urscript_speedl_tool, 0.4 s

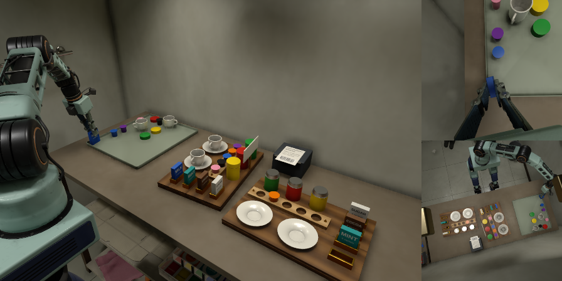R -545 578 1141, 10 97 24, 92 0 -39, 16. Base. Camera 1424, -1 49 87, 100 1 0

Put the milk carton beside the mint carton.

speedl(in_tool([0.006, 0.001, -0.023, 0.00, 0.00, 0.00]), a=5)
rq_move(230)
set_base([0.000, 0.000, 0.000])
